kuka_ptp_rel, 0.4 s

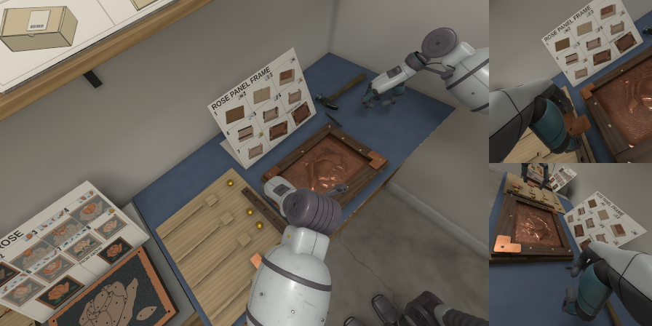R joints 33 32 -6 88 63 -86 -50, 682 -346 905, 0 0 -100, 53 85 0, 11, tips 24 36 133, 26 81 135, 8 54 93. L joints 32 44 -41 126 16 -86 59, 567 184 925, 3 0 -100, -99 -13 -3, 55, tips 21 -19 153, 30 -94 154, 5 -94 154. Torso joints 557. Base. Camera 341 328 1607, 52 -16 -84, -52 -84 -16

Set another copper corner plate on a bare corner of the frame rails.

R: GRIP(11.4)
L: PTP_REL {A1 -4.10, A2 -4.99, A3 -5.43, A4 3.16, A5 -9.19, A6 -3.04, A7 3.64}
L: GRIP(40.1)
